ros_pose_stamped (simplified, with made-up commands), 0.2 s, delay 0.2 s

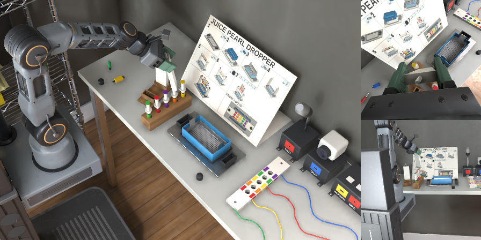R 511 -27 275, 66 -40 -63, -51 -86 1, 50. Base. Camera -122 -1059 1471, 34 52 -78, 84 -55 0
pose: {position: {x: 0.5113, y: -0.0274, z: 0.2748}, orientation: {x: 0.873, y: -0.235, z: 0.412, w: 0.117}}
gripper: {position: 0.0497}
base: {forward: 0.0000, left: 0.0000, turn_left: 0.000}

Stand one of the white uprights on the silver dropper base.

pose: {position: {x: 0.5172, y: -0.0600, z: 0.2508}, orientation: {x: 0.843, y: -0.367, z: 0.357, w: 0.166}}
gripper: {position: 0.0399}
